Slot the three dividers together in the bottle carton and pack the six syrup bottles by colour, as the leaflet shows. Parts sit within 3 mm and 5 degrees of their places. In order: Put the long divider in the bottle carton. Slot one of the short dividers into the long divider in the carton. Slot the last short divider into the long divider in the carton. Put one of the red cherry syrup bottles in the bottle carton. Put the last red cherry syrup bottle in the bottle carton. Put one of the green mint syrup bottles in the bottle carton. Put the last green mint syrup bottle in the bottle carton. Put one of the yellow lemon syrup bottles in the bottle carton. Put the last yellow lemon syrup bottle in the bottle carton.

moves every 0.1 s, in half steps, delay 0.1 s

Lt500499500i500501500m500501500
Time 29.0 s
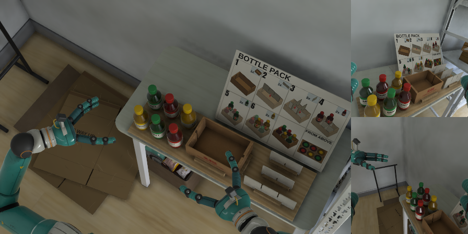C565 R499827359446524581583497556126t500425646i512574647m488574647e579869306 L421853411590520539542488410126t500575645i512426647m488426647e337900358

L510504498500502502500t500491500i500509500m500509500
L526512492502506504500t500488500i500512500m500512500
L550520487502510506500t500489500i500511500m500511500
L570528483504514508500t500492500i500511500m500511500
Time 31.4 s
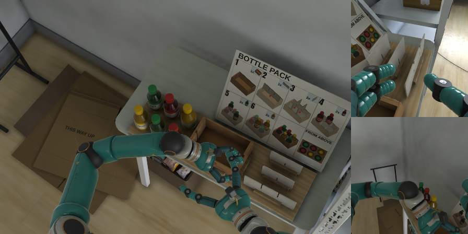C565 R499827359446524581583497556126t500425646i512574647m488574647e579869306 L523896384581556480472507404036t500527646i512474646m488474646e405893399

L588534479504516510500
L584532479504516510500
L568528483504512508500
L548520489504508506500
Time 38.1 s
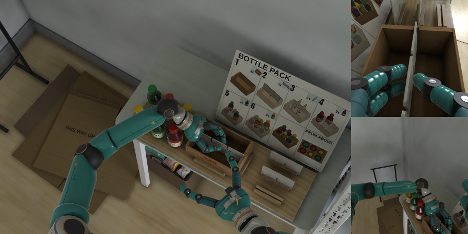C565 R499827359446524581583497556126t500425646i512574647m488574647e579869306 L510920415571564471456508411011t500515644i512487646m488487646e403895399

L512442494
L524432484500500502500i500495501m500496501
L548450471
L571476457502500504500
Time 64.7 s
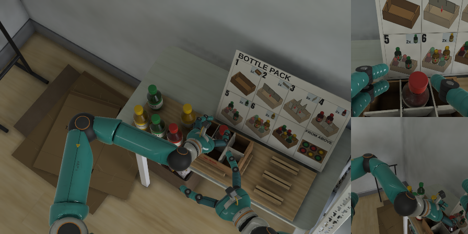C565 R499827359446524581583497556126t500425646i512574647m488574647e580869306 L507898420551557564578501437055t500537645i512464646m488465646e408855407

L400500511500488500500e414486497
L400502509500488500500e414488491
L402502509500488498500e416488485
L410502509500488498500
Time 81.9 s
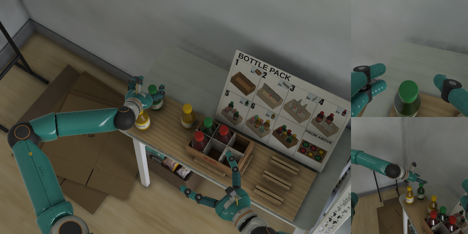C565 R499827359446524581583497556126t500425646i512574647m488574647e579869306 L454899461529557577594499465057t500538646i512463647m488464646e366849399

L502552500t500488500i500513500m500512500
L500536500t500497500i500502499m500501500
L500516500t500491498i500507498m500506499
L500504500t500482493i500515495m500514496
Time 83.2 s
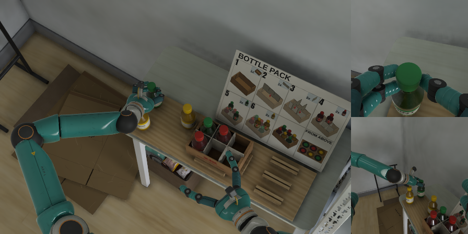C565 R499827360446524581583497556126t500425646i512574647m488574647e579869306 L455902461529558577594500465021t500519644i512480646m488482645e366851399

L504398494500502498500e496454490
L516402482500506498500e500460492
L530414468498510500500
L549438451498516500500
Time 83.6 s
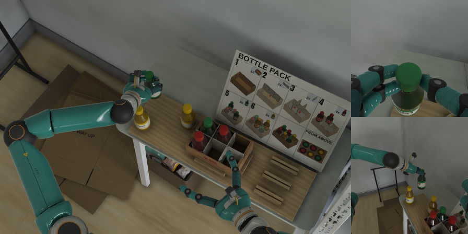C565 R499827360446524581583497556126t500425646i512574647m488574647e579869305 L456881459531557576593500463021t500519644i512480646m488482645e365842397

L563458439500520500500
L571482431500522500500
L571494431502522500500e536498514
L573500431500524500500e536498514
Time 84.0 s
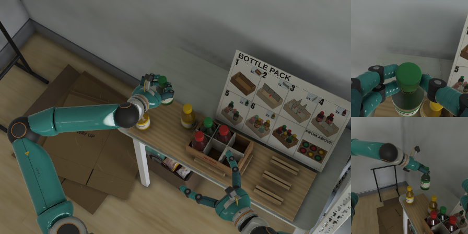C565 R499827359446524581583497556126t500425646i512574647m488574647e579869306 L469871447540558571587500451021t500519644i512480646m488482645e370839399

L573498431500524500500e542496515
L573498429500522500500e546500517
L571500429500522500500e550500515
L571500431500524500500e552500513
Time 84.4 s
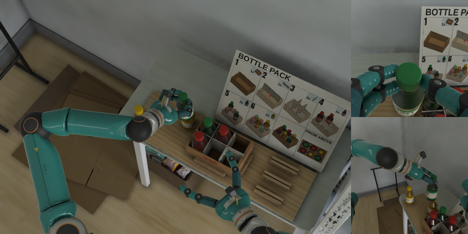C565 R499827360446524581583497556126t500425646i512574647m488574647e579869306 L485871431552557563577500436021t500519644i512480646m488482645e379839402

L573500431500524500500e552500513
L573496431500524500500e556500511
L571500429500524500500e560502509
L571506429500524500500e562502507
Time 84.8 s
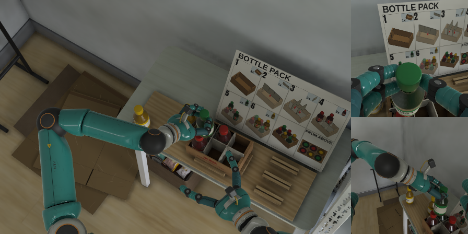C565 R499827360446524581583497556126t500425646i512574647m488574647e579869306 L500871416562558553565500424021t500519644i512480646m488482645e391839405

L569512435500522500500t500476489i500523491e560506505
L557534447500518500500e552520505
L540554463500514500500e540534505
L520556478e522534504
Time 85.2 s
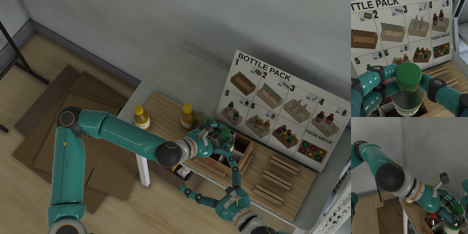C565 R499827359446524581583497556126t500425646i512574647m488574647e580869306 L514875401570558542552500414021t500519644i512480646m488482645e404841406

L506544492e512526502
L500520498
hold
L500496500
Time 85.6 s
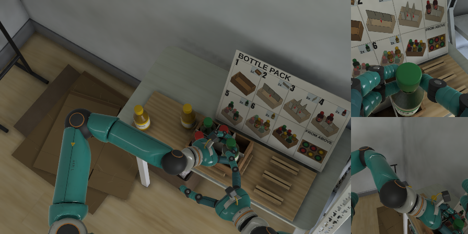C565 R499827360446524581583497556126t500425646i512574647m488574647e580869306 L517885398571558540549500413021t500519644i512480646m488482645e407847407

hold
L500502500
L502510502502500500500
L504520502
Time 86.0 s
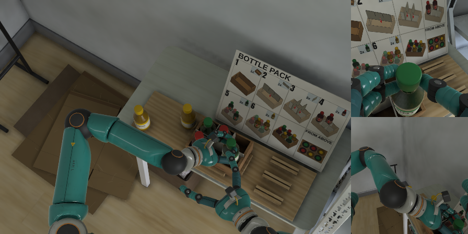C565 R499827359446524581583497556126t500425646i512574647m488574647e580869306 L517884398571558540549500413021t500519644i512480646m488482645e407847407

L504528502
L502532500
L500534500
L500538500
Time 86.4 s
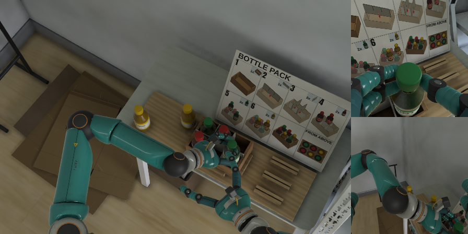C565 R499827360446524581583497556126t500425646i512574647m488574647e580869306 L518890399571557540549500413021t500519644i512480646m488482645e408851407

L500550500
L500558500
L500554500
L500544500e502524498
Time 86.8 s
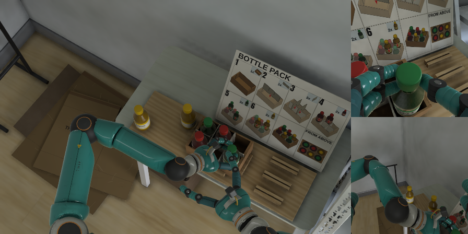C565 R499827360446524581583497556126t500425646i512574647m488574647e580869306 L518901399571557540549500413021t500519644i512480646m488482645e409858407

L500532498
L500524498
L498516498
hold
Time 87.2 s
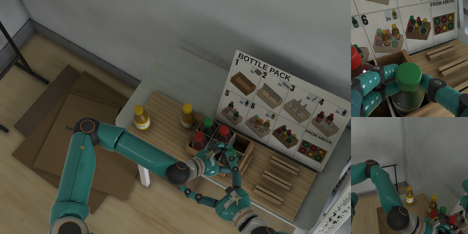C565 R499827359446524581583497556126t500425646i512574647m488574647e579869306 L519908399572557541549500413021t500519644i512480646m488482645e409863407

hold
L500506500t500482493i500518493m500513496
L500504500t500494498i500506498m500505499
Lt500501500i500499500m500499500
Lt500502500i500498500m500498500
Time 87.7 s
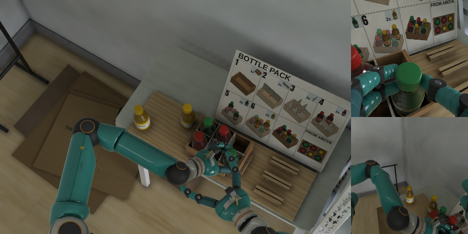C565 R499827359446524581583497556126t500425646i512574647m488574647e579869306 L518908399572557540549500413022t500520644i512479646m488481646e409863407

L500486498t500503500i500497500m500497500
L496464500t500504500i500497500m500496500
L480446510500502502500t500513501i500487500m500486500
L458444521498504502500t500515501i500486500m500483500
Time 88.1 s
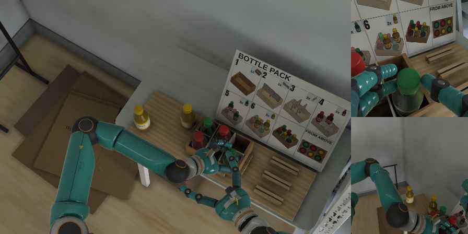C565 R499827359446524581583497556126t500425646i512574647m488574647e579869306 L518903399572557540549500413031t500524644i512476646m488477646e409861407

L433462539498506504500t500513501m500487501e416452499
L415486549498508506500i500494500e392458493
L409498553498510506500e388466483
L409500553498510504500e392466473
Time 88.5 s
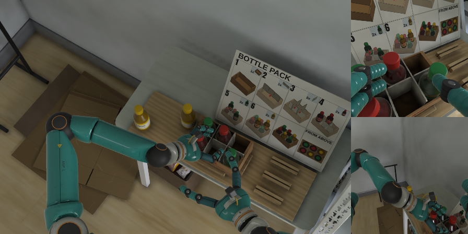C565 R499827359446524581583497556126t500425646i512574647m488574647e580869306 L503897408572560536545501410058t500538645i512463646m488462647e392851407

L409500553496508504500e398466467
L407500553496508506500
L407502553496510506500
L409494553498510504500
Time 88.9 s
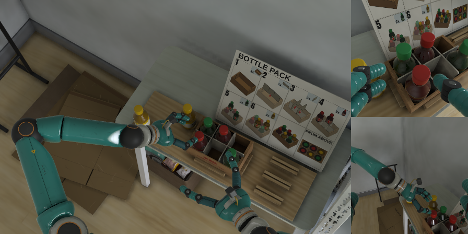C565 R499827359446524581583497556126t500425646i512574647m488574647e579870305 L483897419572563530538500408059t500539645i512462647m488462647e370844400

L407500551498510506500
L409500551498510506500
L409500551498508506500
L409500551498510506500
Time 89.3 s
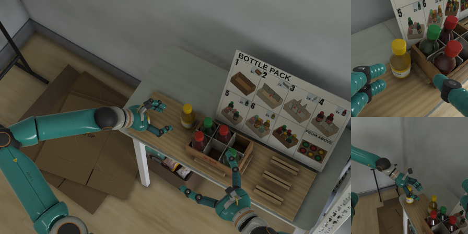C565 R499827359446524581583497556126t500425646i512574647m488574647e579869306 L463897431571566524532500405059t500539645i512462647m488462647e355840390

L415500547498510506500
L421498543498510504500
L440498533
L460498523500504502500
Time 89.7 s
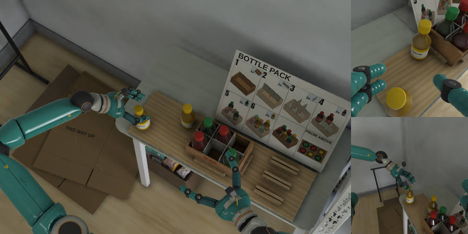C565 R499827359446524581583497556126t500425646i512574647m488574647e579869306 L445897441570569519526500404059t500539645i512462647m488462647e347839384

L482500510
L494500504500502502500
hold
hold
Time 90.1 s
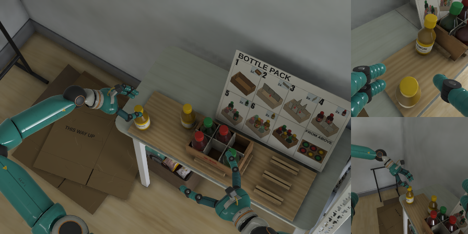C565 R499827359446524581583497556126t500425646i512574647m488574647e579869306 L442897443570569518525500403059t500539645i512462647m488462647e346839383

L500522498t500496500i500504500m500504500
L500542498t500488500i500512500m500512500
L500552498t500488500i500512500m500512500
L500550500t500488500i500512500m500512500
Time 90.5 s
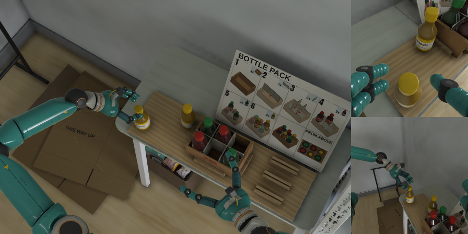C565 R499827359446524581583497556126t500425646i512574647m488574647e579869306 L442902443570569518524500403046t500532646i512469647m488468647e347840383

L500538500t500489500i500512500m500512500
L500518500t500493498i500505499m500506499
L500506500t500497500i500502500m500503500
Lt500495499i500504499m500504499
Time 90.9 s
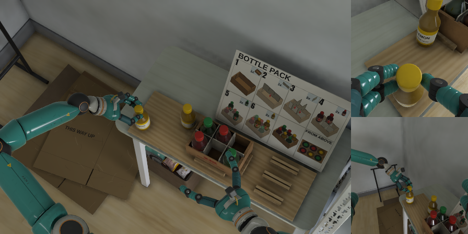C565 R499827359446524581583497556126t500425646i512574647m488574647e579869306 L442909443570569518525500403025t500521645i512479646m488480647e347843385

Lt500485495i500513496m500512496
Lt500475489i500520493m500519493
L500496500t500475488i500521492m500519492
L500480500t500476489m500518493
L500458500t500478490i500519493m500517494
L500430498t500479491i500518494m500516494
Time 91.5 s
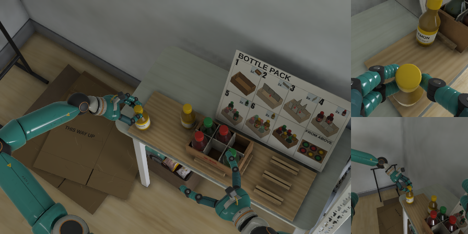C565 R499827360446524581583497556126t500425646i512574647m488574647e579869306 L442908443570570518525500403021t500519645i512480646m488482646e347842385

L500408498
L500396498t500480492i500517494m500515495
L502396496
L516398490498502498500t500481492i500516494m500514495e506480498
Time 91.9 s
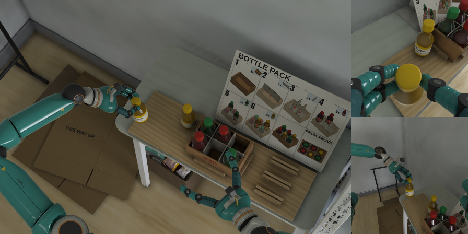C565 R499827359446524581583497556126t500425646i512574647m488574647e579869306 L442890443570570518525500403021t500519645i512480646m488482646e345838382

L532406482498506498500t500482492e514480506
L556428469500512500500t500483493i500515495m500513495
L577454459500516500500
L587478453500518500500
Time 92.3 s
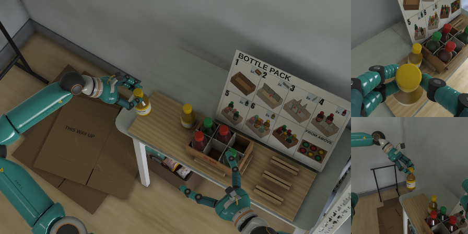C565 R499827359446524581583497556126t500425646i512574647m488574647e579869306 L448871439570570515520500402021t500519645i512480646m488482646e348834383

L591492453502518500500i500514495
L591498453500518500500
L593496451500518498500t500484494m500512496e558496537
L591498451500516498500e560492533
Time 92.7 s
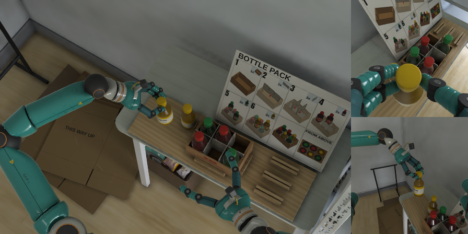C565 R499827360446524581583497556126t500425646i512574647m488574647e579869306 L468868428571570505507500400021t500519645i512480646m488482646e359834391

L591498451500518500500e566494533
L591500451500518500500e574496533
L591500453502518500500e576498529
L589504453502518500500e576500525
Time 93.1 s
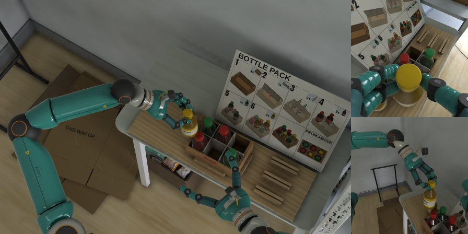C565 R499827360446524581583497556126t500425646i512574647m488574647e579869306 L487868417572570495493500400021t500519645i512480646m488482646e373833399

L583516455500516500500e574504521
L556542471500510498500
L528570486
L508566498500502500500
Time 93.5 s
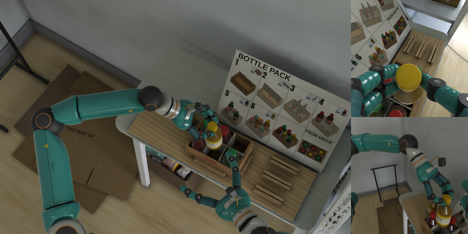C565 R499827359446524581583497556126t500425646i512574647m488574647e580869306 L504873408571570487482500402021t500519645i512480646m488482646e388835403

L500544500t500485494i500513495m500511496
L498522500
hold
hold
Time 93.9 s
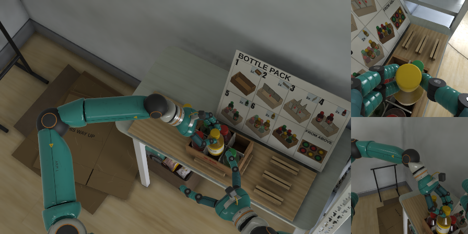C565 R499827360446524581583497556126t500425646i512574647m488574647e580869306 L505884407571570486481500402021t500519645i512480646m488482646e389839405

hold
L498506502502500502500
L496516504502500504500
L498524502500500504500t500484493i500514495m500512496
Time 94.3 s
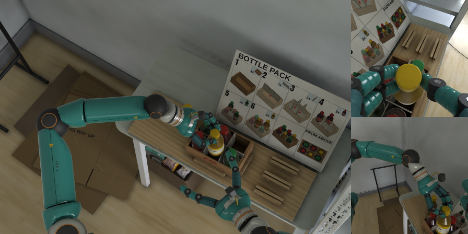C565 R499827360446524581583497556126t500425646i512574647m488574647e580869306 L505884408570570487481500402021t500519645i512480646m488482646e389839405

L500530502500500502500
L500534500
L498538500
L498548500e500512502
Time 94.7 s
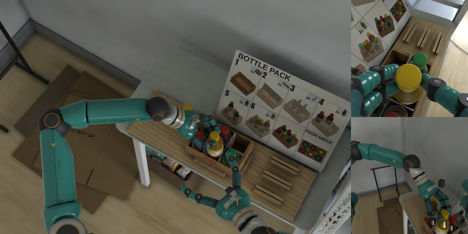C565 R499827360446524581583497556126t500425646i512574647m488574647e580869306 L505891408569571487481500402021t500519645i512480646m488482646e390842405

L498558500t500483493i500515495
L500552500
L500542500
L500530502
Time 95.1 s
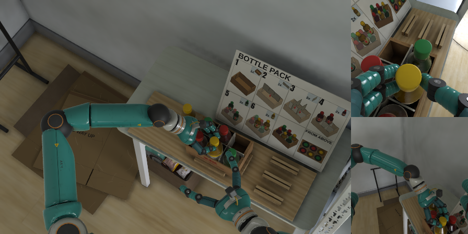C565 R499827360446524581583497556126t500425646i512574647m488574647e579869306 L505902408569571487481500402021t500519645i512480646m488482646e390846406

L498524502
L498512500
hold
hold
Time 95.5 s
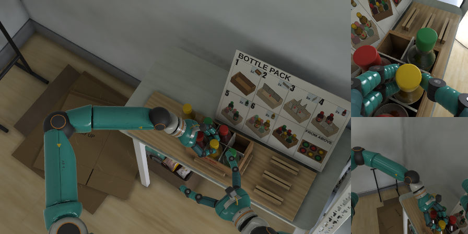C565 R499827360446524581583497556126t500425646i512574647m488574647e579869306 L504908408569571487481500402021t500519645i512480646m488482646e391849406

L500498500
L500500500t500487495i500511496m500509497
Lt500496499i500504499m500503499
L500502500t500501500i500499500m500499500
Lt500502500i500498500m500498500
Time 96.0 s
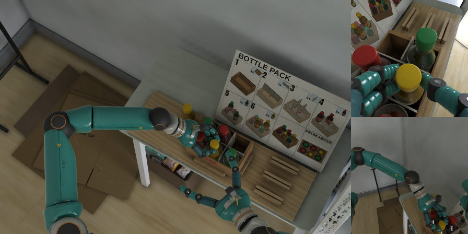C565 R499827359446524581583497556126t500425646i512574647m488574647e579869306 L505908408569571487481500402022t500520645i512480646m488482646e391849406

Lt500503500i500497500m500497500
L500484500t500504500i500496500m500496500
L498464502t500512500i500488500m500487500
L490450514500498498500t500516500i500485500m500482500
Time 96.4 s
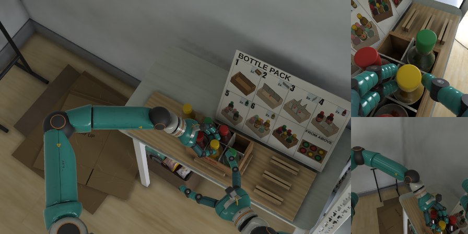C565 R499827360446524581583497556126t500425646i512574647m488574647e579869306 L505905408569571487481500402030t500524645i512476647m488477646e391849406

L478452532500498496500m500486500
L463470556498496492500
L449492575498494488500
L443500585498494486500
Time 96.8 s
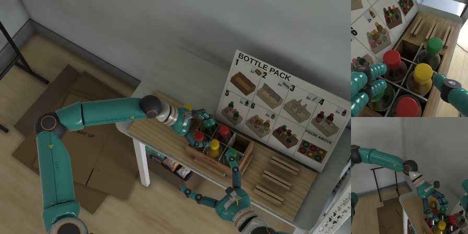C565 R499827359446524581583497556126t500425646i512574647m488574647e579869306 L499897417572568488484500401059t500539645i512463647m488462646e385847405

L443500587498494488500e462526492
L447500581498494488500e472524494
L451500573498496488500e478522494
L463502556500496490500
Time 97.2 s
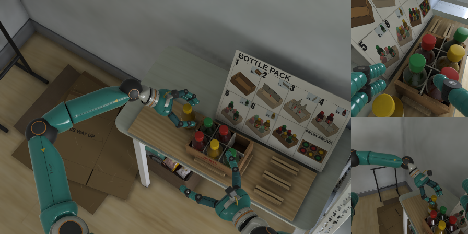C565 R499827359446524581583497556126t500425646i512574647m488574647e580869306 L487897436579561491488500401060t500539645i512462647m488462646e377853403

L475500540500496494500
L488502520
hold
L500500498500500500500
